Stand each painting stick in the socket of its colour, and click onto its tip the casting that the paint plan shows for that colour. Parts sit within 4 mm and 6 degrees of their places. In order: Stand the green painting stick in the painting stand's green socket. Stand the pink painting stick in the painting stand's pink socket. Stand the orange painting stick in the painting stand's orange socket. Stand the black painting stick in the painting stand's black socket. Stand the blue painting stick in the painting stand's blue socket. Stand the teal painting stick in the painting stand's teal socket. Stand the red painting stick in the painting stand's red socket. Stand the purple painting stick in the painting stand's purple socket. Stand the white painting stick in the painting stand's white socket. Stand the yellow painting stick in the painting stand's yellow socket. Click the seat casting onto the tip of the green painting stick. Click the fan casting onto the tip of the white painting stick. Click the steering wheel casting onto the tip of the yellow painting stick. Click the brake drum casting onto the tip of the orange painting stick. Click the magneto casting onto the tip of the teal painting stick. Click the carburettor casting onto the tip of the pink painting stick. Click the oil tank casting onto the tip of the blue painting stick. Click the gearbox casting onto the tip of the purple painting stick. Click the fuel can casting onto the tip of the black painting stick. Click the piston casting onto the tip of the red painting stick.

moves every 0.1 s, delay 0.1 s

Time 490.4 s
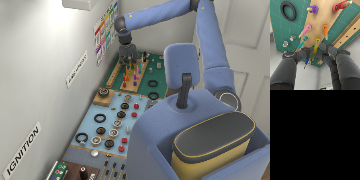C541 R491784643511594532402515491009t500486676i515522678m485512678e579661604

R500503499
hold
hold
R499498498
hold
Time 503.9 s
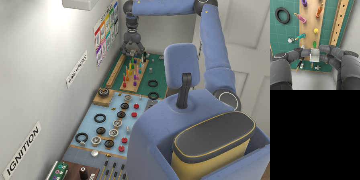C541 R494782660500600500402500520020t500478658i515520660m485520659e587670608

R500503498
R500502499
hold
hold
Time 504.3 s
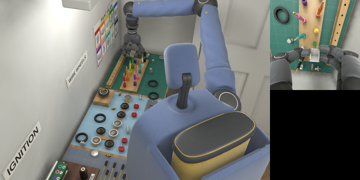C541 R494784660500600500402500520020t500478658i515520660m485520659e587671608

R499498498
hold
hold
hold
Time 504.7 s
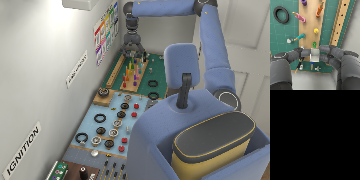C541 R494784660500600500402500520020t500478658i515520660m485520659e587671608

R499498498
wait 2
R501498501
R502499503
R502502502
R501504500
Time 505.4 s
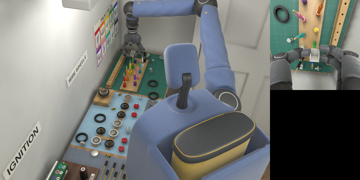C541 R494784661500600500402500520020t500478658i515520660m485520659e587671609

R500506498e498505502
R500508498e498503501
Re498505502
R500504499t500514494i500491496m500483492
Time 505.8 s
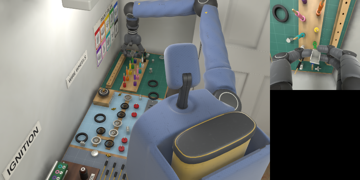C541 R494785661500600501402500520013t500481656i515512656m485521659e587671609

R500499499500500500500t500513496i500495499
R500494499
R500489498t500511496i500497499m500485494
R500486498t500509496i500498499m500486494
